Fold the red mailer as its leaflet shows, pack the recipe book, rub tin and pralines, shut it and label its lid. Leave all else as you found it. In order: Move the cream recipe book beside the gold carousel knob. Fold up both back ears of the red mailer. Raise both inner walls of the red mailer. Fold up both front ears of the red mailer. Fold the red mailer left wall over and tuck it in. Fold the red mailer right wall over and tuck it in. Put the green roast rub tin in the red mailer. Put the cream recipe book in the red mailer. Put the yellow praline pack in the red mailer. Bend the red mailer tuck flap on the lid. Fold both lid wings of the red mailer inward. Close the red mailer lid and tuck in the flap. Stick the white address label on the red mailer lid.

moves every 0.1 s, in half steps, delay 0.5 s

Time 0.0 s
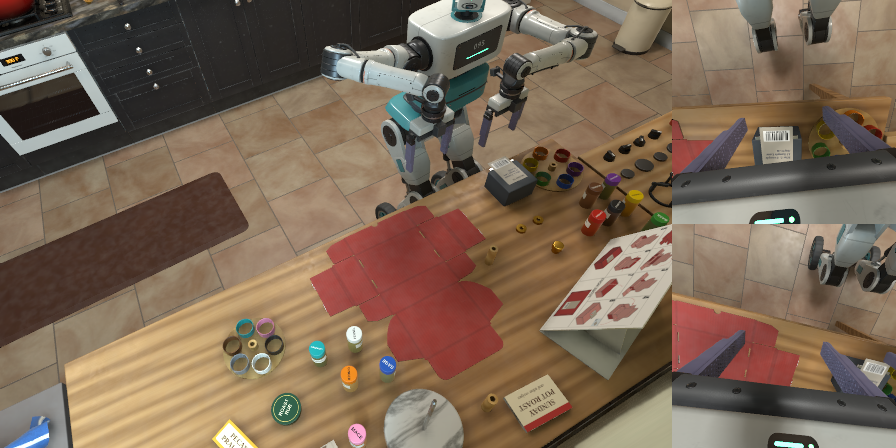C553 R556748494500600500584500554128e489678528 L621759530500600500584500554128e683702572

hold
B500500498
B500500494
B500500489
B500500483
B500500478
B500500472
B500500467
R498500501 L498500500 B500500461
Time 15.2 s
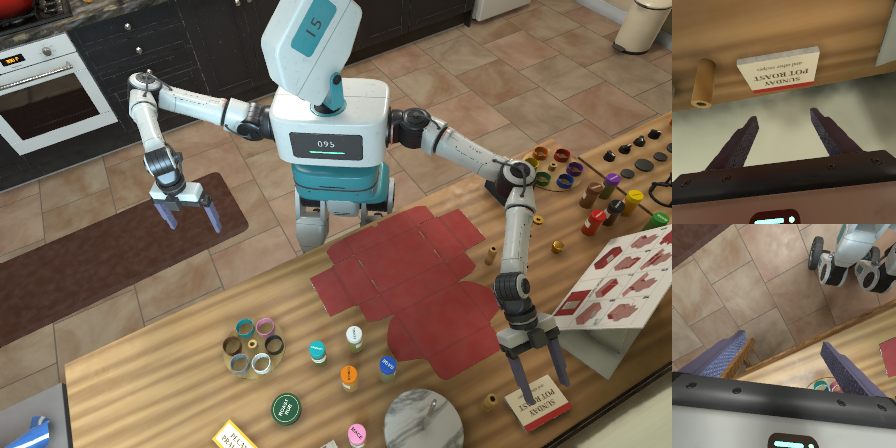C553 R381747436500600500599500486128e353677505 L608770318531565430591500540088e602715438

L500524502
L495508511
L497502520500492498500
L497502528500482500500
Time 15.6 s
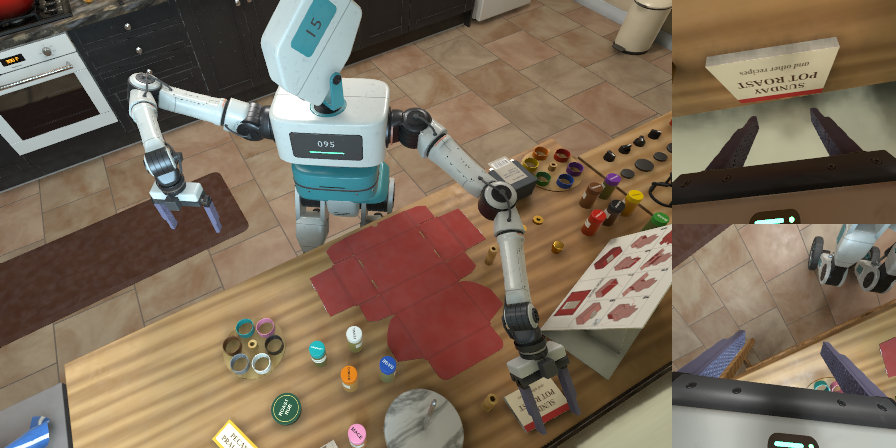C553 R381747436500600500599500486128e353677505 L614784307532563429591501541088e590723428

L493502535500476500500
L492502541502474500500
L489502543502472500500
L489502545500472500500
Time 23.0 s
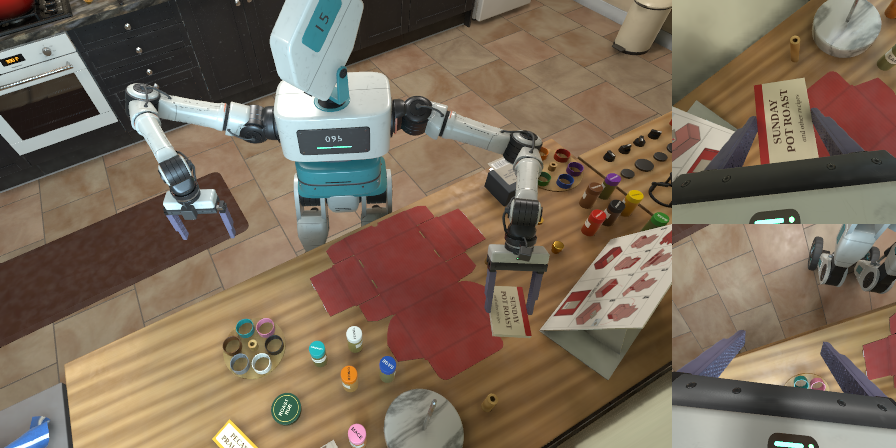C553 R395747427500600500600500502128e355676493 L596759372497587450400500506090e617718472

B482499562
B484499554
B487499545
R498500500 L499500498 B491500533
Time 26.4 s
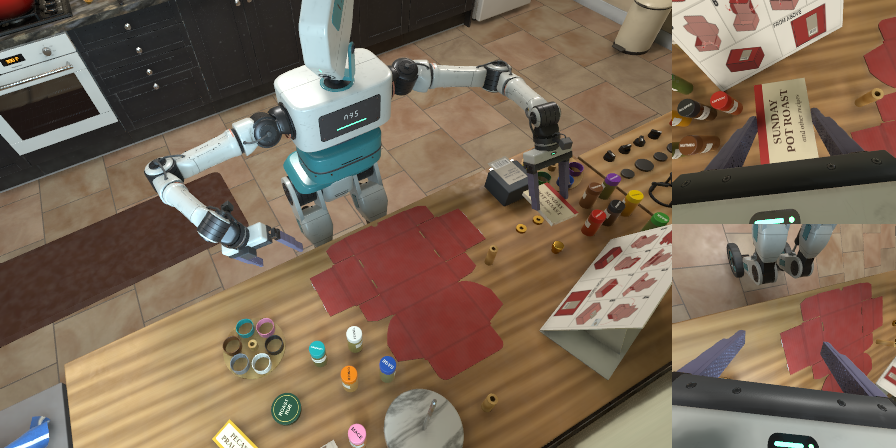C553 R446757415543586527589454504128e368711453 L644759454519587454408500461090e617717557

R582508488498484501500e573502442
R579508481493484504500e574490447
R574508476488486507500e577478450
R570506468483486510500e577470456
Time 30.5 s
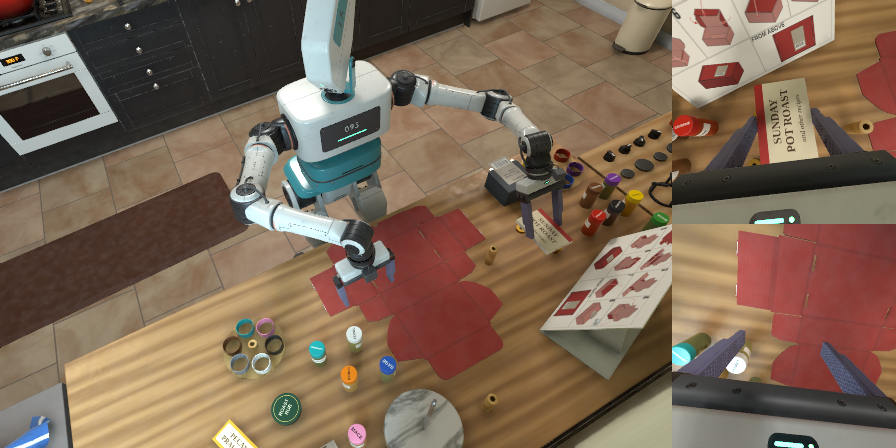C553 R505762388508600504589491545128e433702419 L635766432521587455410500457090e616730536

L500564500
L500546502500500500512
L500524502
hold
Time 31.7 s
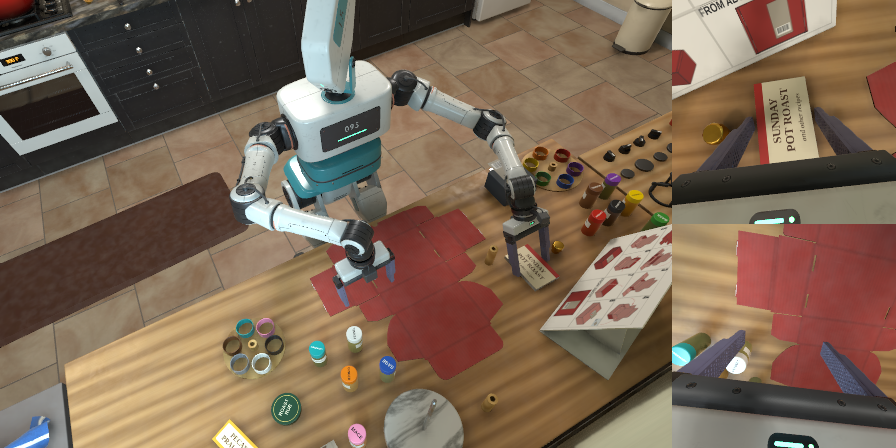C553 R505763388508600504589491545128e433702419 L630792420523587456411500454102e610740524

L504448509516562496460
L501450504520576495460
L491452504520584493500
L483454504520584493500
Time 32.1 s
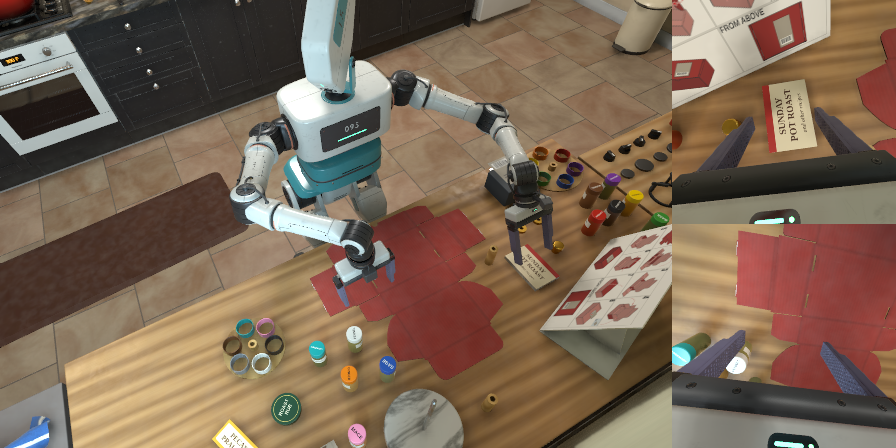C553 R505763388508600504589491545128e433702419 L630781423522587455410500457102e612737527

L467466502520584493461
L451480500520584493500
L443494498518584492500
L439506495518584492500
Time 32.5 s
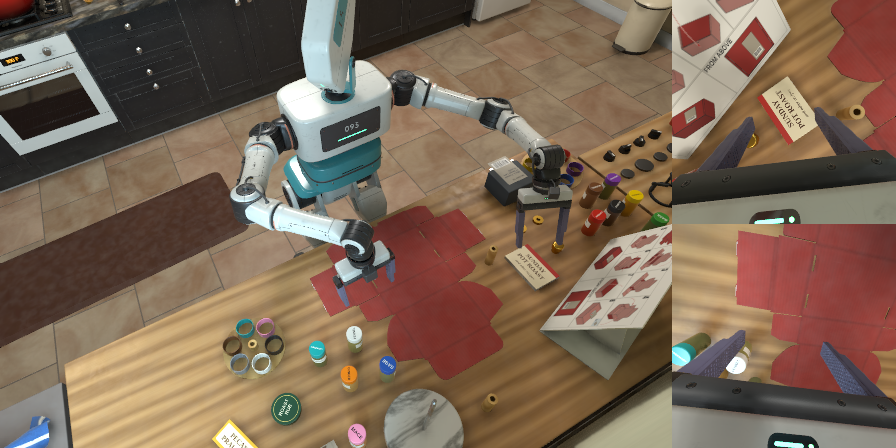C553 R505763388508600504589491545128e433702419 L631769425503592460400506507093e612729524

L435512496511584490500
L433510497502584490500
L434512500496584491500
L432512499492584492500
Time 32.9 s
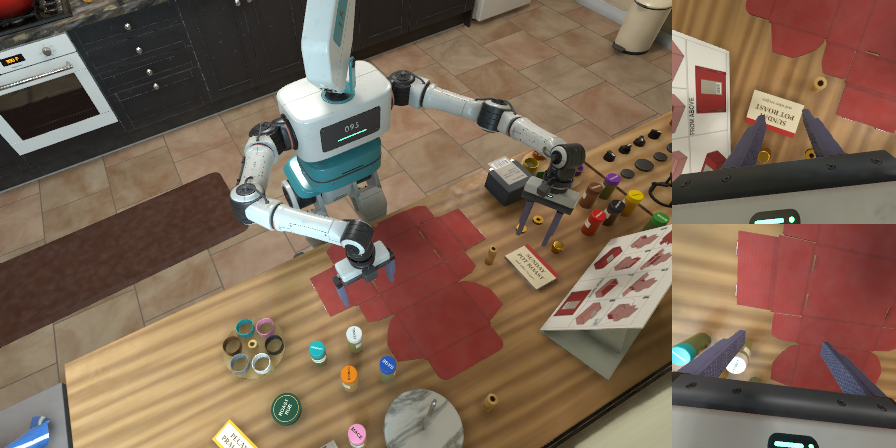C553 R505763388508600504589491545128e433702419 L622763426487597478425505566060e606719510

L433510503492584492500
L432510507492586492500
L435510510494586492500
R498504500500500500460 L446508511494584492500
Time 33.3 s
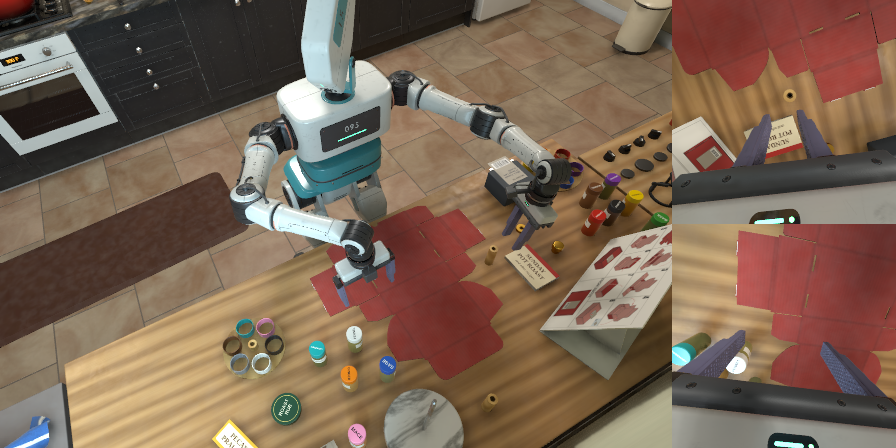C553 R505762388508600504589491545128e433702419 L607765425485599494480503598044e599717500

R494524500500500500460 L456508511493584494500
R492540500500498502460 L468506512493578494500
R494530499 L483502508495548497500
R498510500500500500460 L495500503498516500500
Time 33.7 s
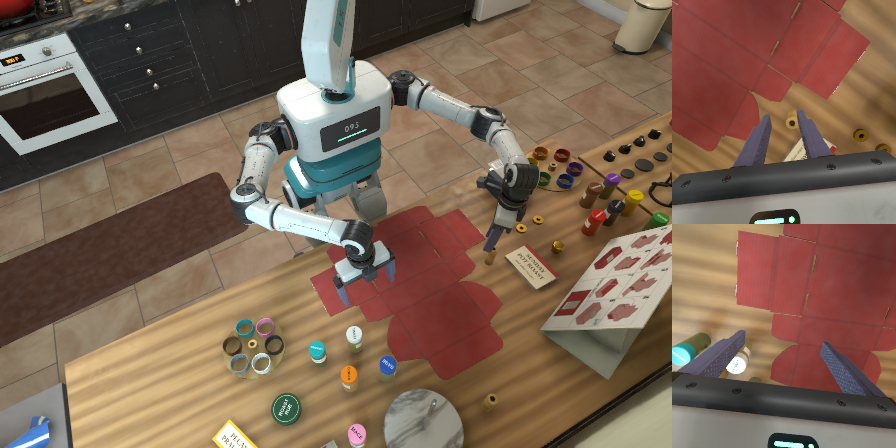C553 R505763388508600504589491545128e433702419 L592767426489599496545509589044e600720501

R500500500500500498460
R500500500500500500460
R500500500500500500478
hold
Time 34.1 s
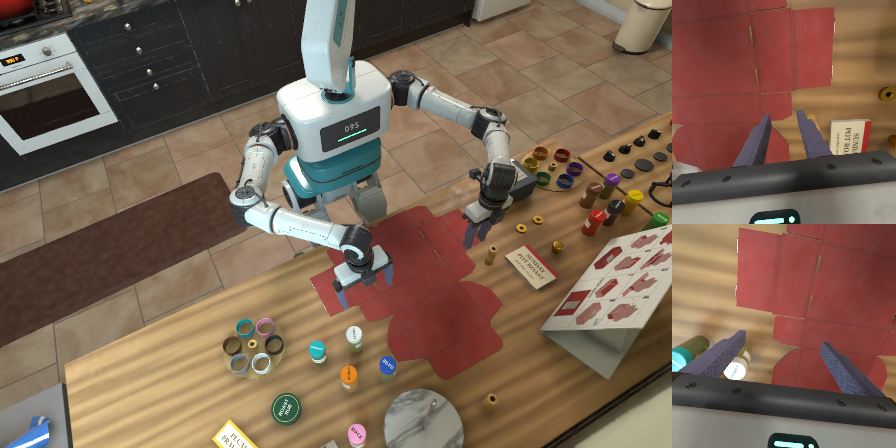C553 R504768388507600504588492546115e432704419 L584768428493600496587508548044e601722502

hold
hold
R498534500 L500536500
R498570500 L499570498
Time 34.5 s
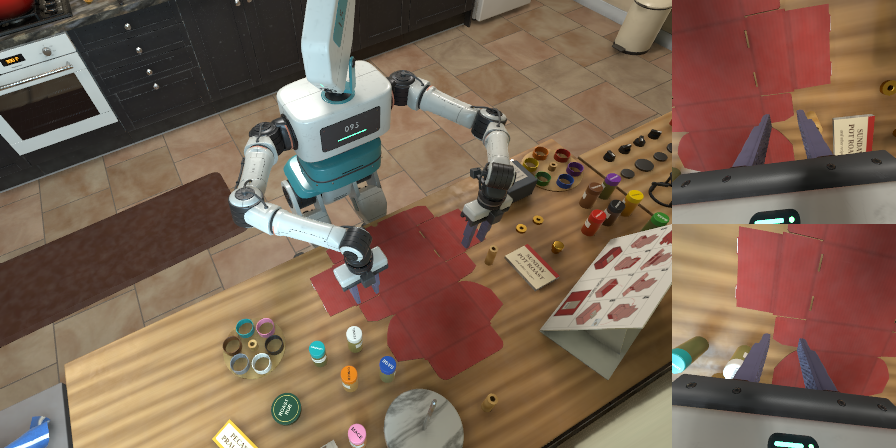C553 R504769388507600504588492546044e432705419 L583769429492600496589509546044e601722503

R499586498 L500586498
R499580498500502500500 L500580498500502500500
R500564500 L498566500
R501548502 L496550499
R502532500 L498532500
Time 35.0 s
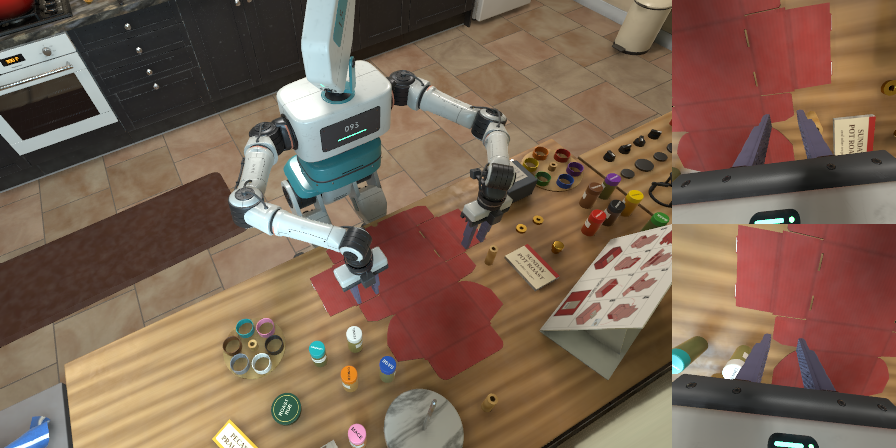C553 R504771388508600504588491546044e431706418 L583771429492600496588509546044e601723503

R502520500 L499518498
R506510501 L497508497
R507506504 L493506496
R513506507 L487506495
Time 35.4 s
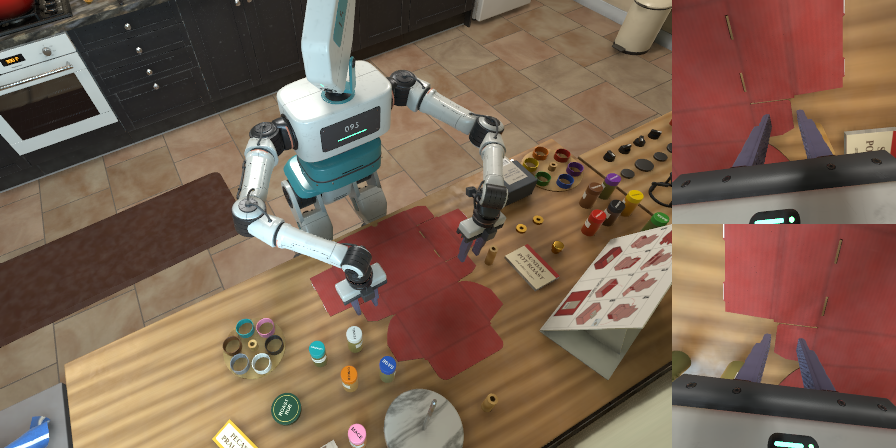C553 R504788388507600504589491545044e431714417 L583788428492600496589509545044e601731504

R518504509 L482504491
R516498508 L484498492
R509492504 L491492496
R507484504 L493484496
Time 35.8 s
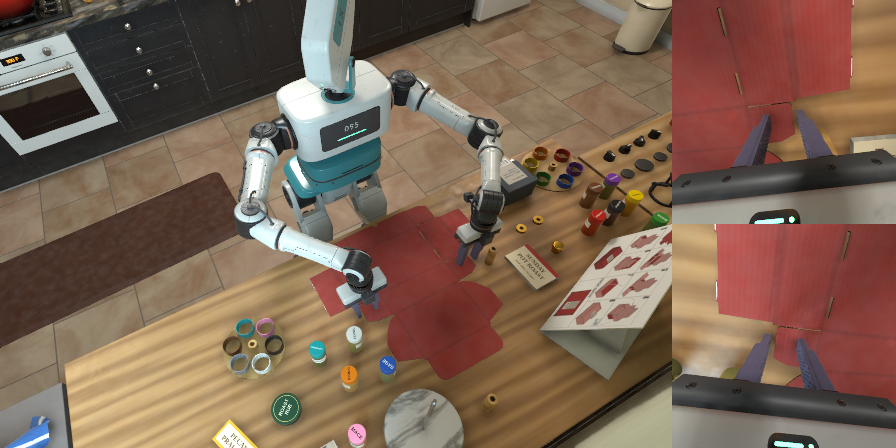C553 R504793388507600504589492545044e432716417 L583793428493600496589508545044e601733504

R509476504 L491476496
R513468507503498495500 L487468495497500505500
R516462510504498491500 L484462492496500509500
R524456512508500484500 L476456488492500516500
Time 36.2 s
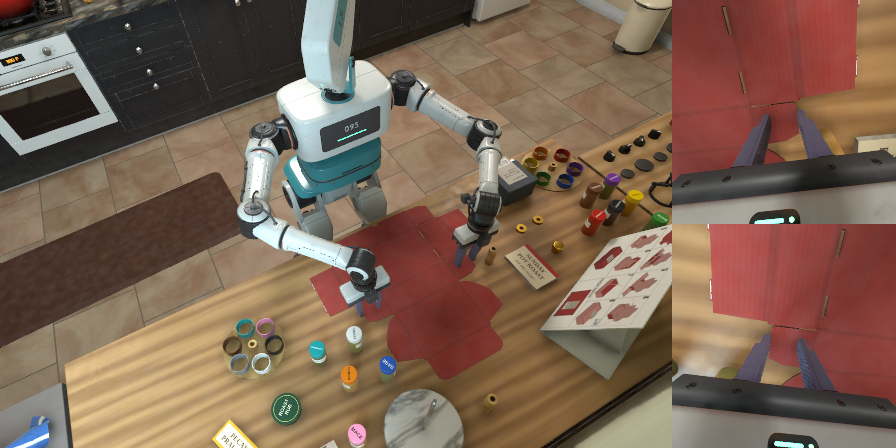C553 R506793389506600503589493545044e434716417 L581793427493600497589507545044e600733503

R531454516512500478500 L469454486488502522500
R540458521513500472500e484494500 L459458481485502525500
R549466525514498470500 L451468475486500530500
R557482529516498471500 L443484471486500531500
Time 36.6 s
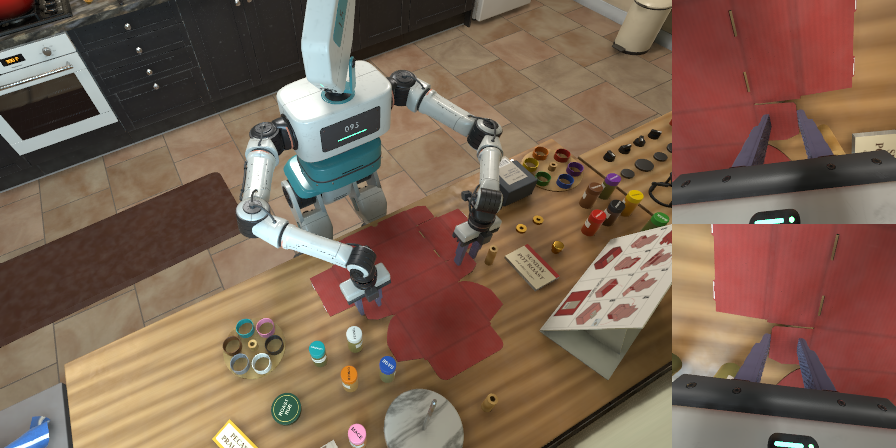C553 R506788389507600504589492545045e433714417 L581788427492600496589508546045e600731503

R560502532518498470500 L440502470486502531500
R558520531518498470500 L441520471486502531500
R551534527518500471500 L445534473488500532500
R542548521514500479500 L456548478492500523500
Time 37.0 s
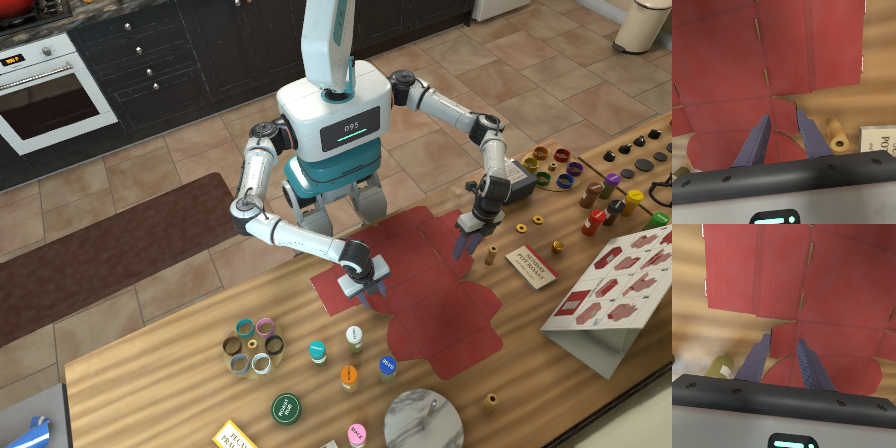C553 R511778391520597510587477544045e430712418 L576778424480597489587523544045e601729504

R543524519506500483500 L458526477490500514500
R532524519 L463524484494500507500
R527534515501500496500 L474534487
R518536509 L484534490
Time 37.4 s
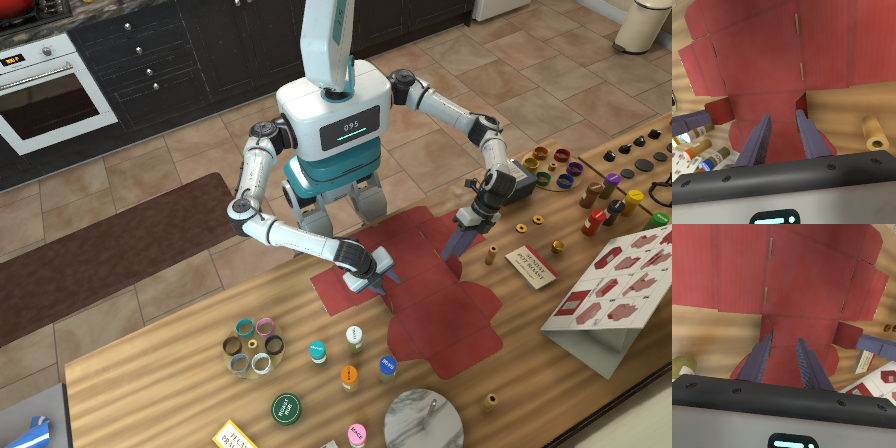C553 R523772397541589520579454541042e429716417 L564772419459589478579546540042e601732505

R511528505 L489528493
R505520503 L495520497
R502512500 L498514500
R502512500 L498512500
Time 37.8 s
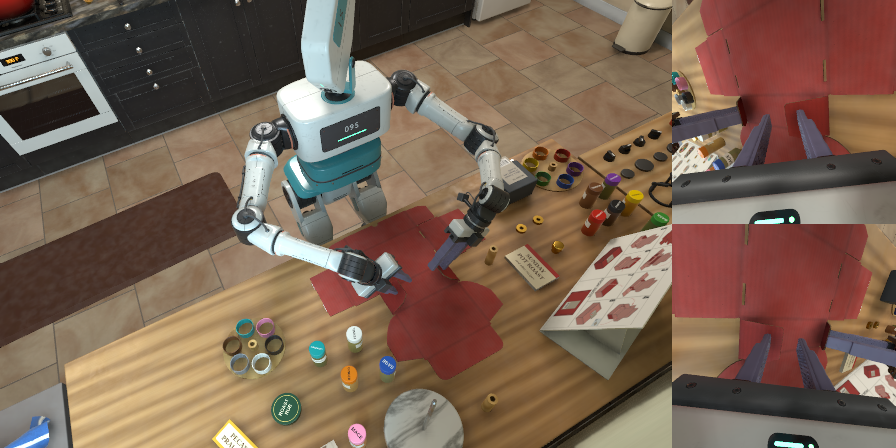C553 R531781402550582526573443538044e430723417 L556781414450582474573557537044e599740505

R502506500 L498506500
R496480499499500504500 L503480503502500499500
R489448495498500510500 L511448507504500493500
R471422484492500515500 L529422516506500485500
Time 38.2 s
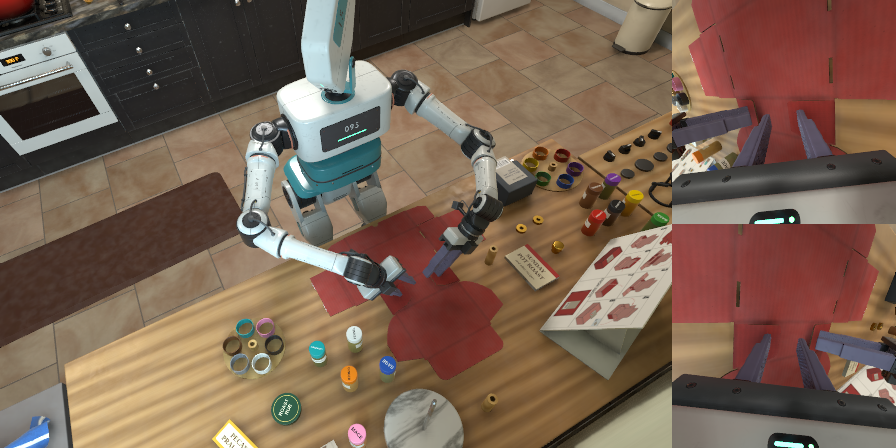C553 R534786403551582526573443538043e432726418 L553786413449582474573557537044e597743504

R455418476489500520500e496432501 L545418524512500478500
R438434468487500526500 L560434530515500475500
R434454467487500526500 L564454533513500474500
R458478479492500516500 L544478522508500484500
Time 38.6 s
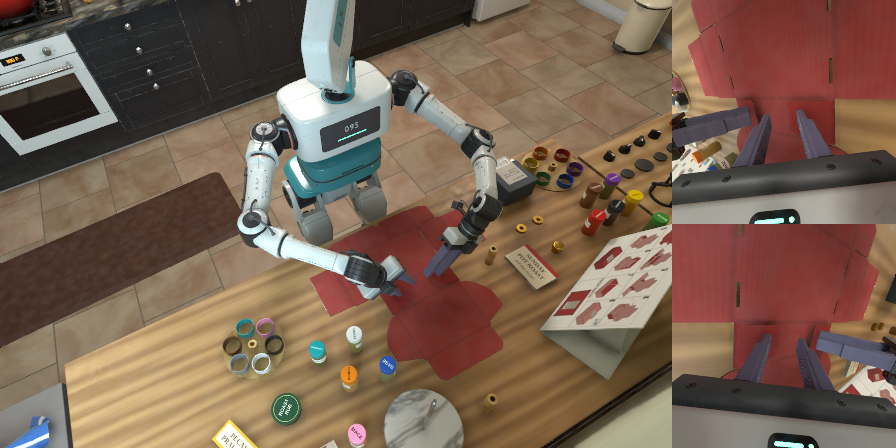C553 R533785403550583526574444538044e432725418 L553785413450583475574556538044e597742504

hold
hold
hold
R500500500
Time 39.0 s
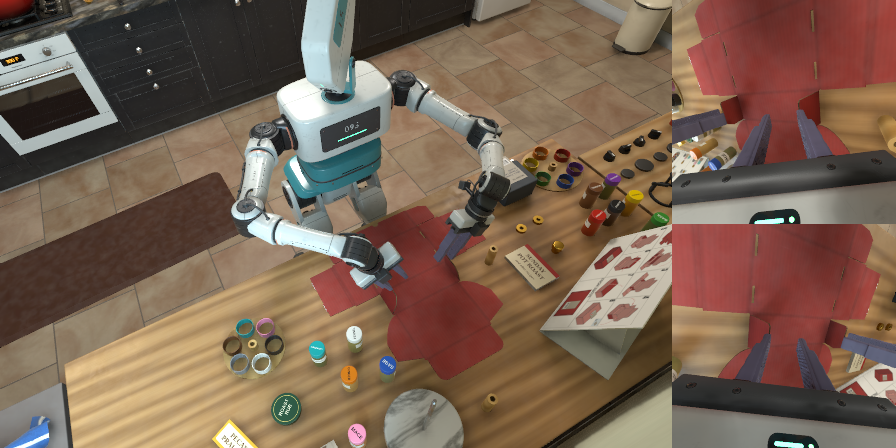C553 R524769398537591519581458542044e431712418 L563769418463591481581541541044e599729502

R500500500 L500500500
R474502504499500504500 L512500524502500499500
R429502511496500509500 L535502565504500493500
R398500513493500511500 L549502591505500489500e543512565
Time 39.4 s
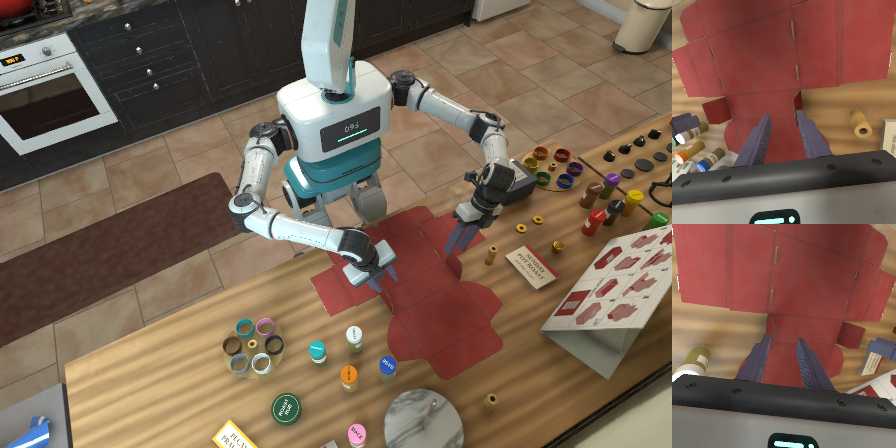C553 R519766395530594515584466543044e431709418 L568766420470594484584534543044e600726502

R389502515495500513500 L553502598507500487500e541510573
R387504514495500513500 L553504598507500487500
R389504515494500515500 L553504598507500487500
R393518516494500515500 L552518596509502488500
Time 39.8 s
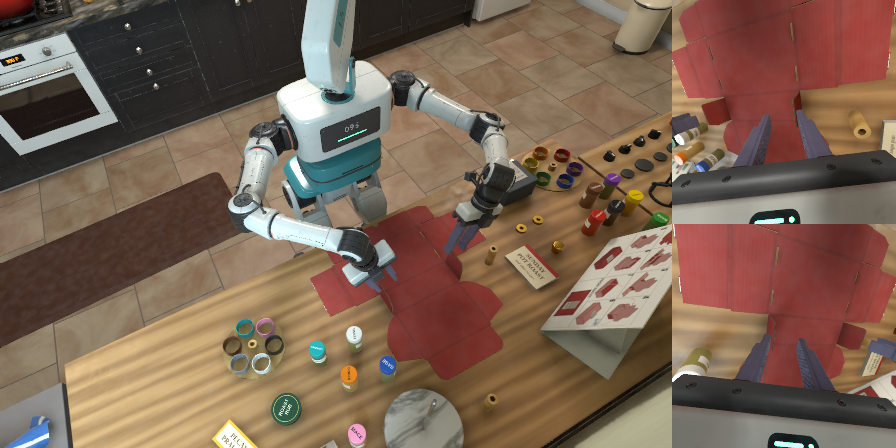C553 R516766396529594515584467543044e429709418 L569766422470594485584533543044e601726503

R403542514494500515500e437506527 L546542586509502488500
R430572509497500514500 L534572562509500488500
R466596506495500513500 L516596533508500485500
R489598503495500511500 L505596512507500489500
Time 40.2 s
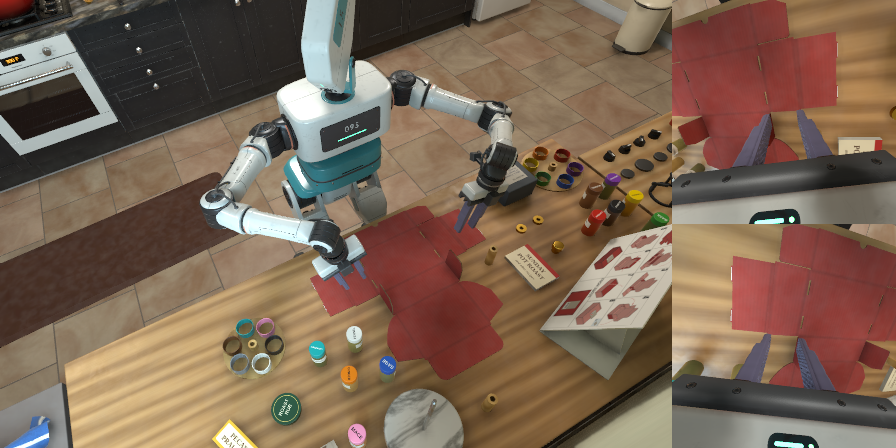C553 R493767399521597510587477544044e410708422 L581767443480597489587523544044e611727519

R500570502 L500570502
R502542500500500502500 L499542498
R502526500 L497524497
R504514501 L497514497
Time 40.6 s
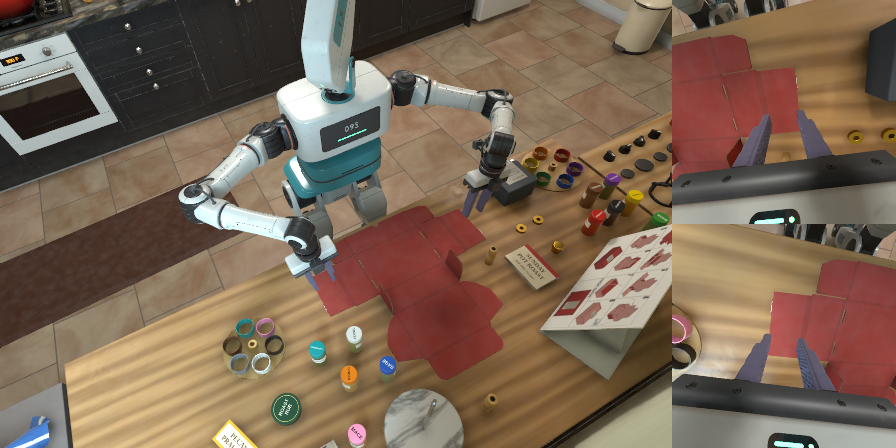C553 R473775402511599505588488545044e396710427 L590776461489599494588512545044e615729535

R505506503 L496506499
R509506504 L491506496
R515504508 L485504494
R518500509 L482500491
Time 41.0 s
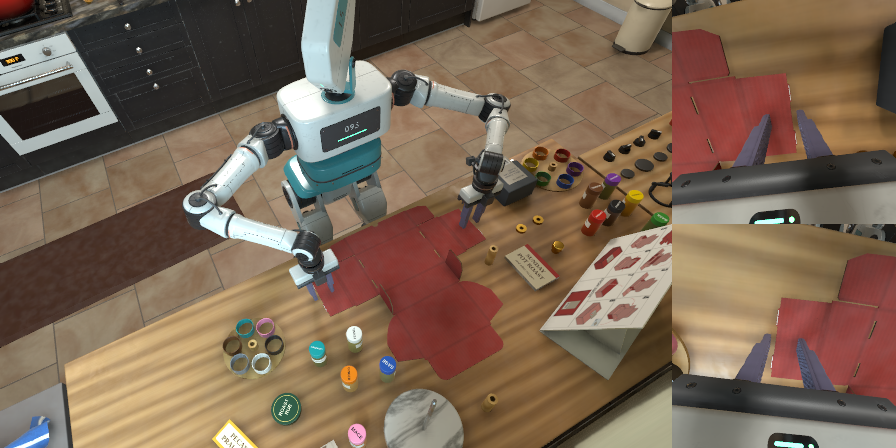C553 R471792402506600503589493545044e397715426 L591792463494600497589507545044e615735536

R513492507 L487492495
R507482504 L493482496
R509468504 L491470496
R515460508 L485460492
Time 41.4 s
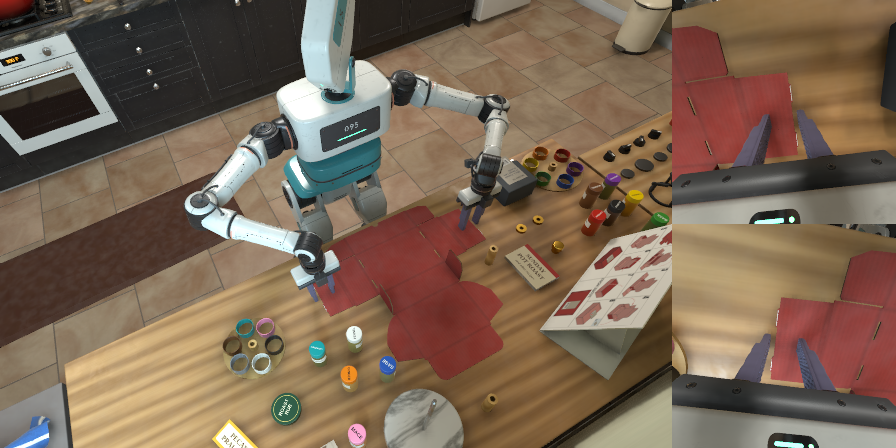C553 R472793402505600502589495545045e398716426 L590793462495600497589506546045e614735536

R522456512503498495500 L478454488497502505500
R529452516504498491500e502480500 L469452484496502509500
R538454520505500487500 L462454480493500513500
R545462524508500485500 L453464475492500515500
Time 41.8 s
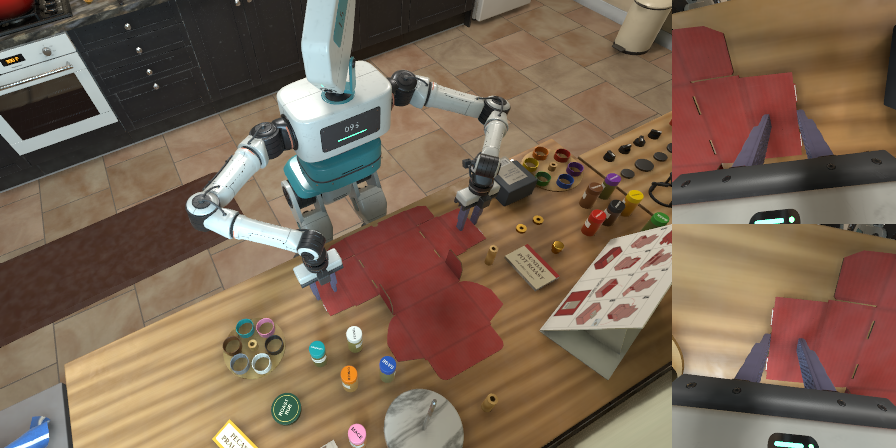C553 R473791403505600503589495545045e399715425 L589791462495600498589506546045e614735534

R553476526507498487500 L447476472493502513500
R555492528507498487500 L443492471493502513500
R555506528508500485500 L445506472494502517500
R549518525510500484500 L451518475494502517500
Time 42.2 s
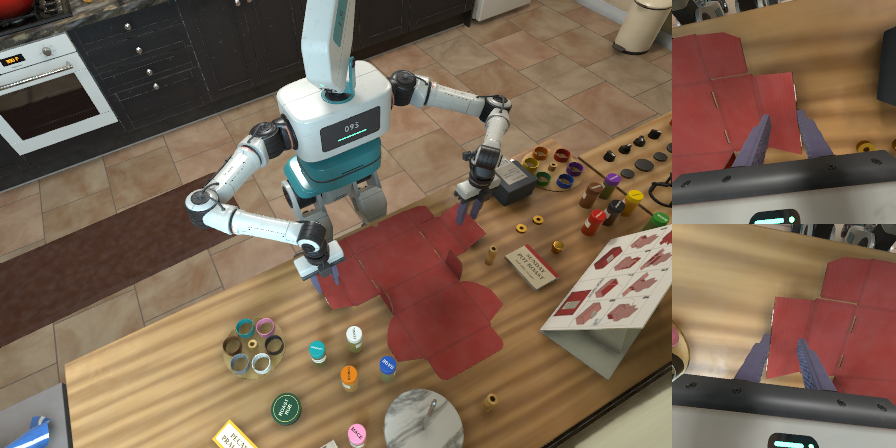C553 R476782405507600504589492545045e400712425 L586782460493600497589507545045e614732532

R542528521510498486500 L458528479494502515500
R530532514 L469532484497500512500
R515534508503500497500 L482534489
R491524496501500502500 L507524504502500499500
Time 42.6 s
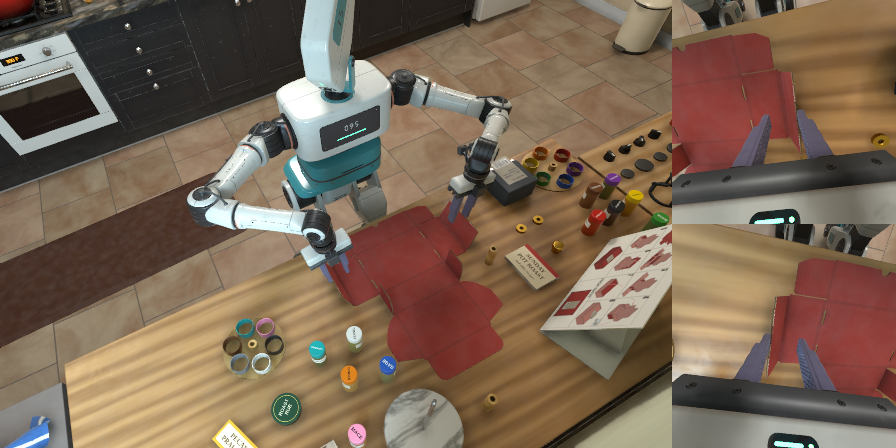C553 R485774409514599507588485545044e404709424 L577774456487599492588515545044e613731527

R470490482497500505500 L531490514501500494500
R453458484494500509500e476472512 L540460531502500490500
R451450498493500511500 L529450538505500489500
R464460505496500509500 L517458531504500491500
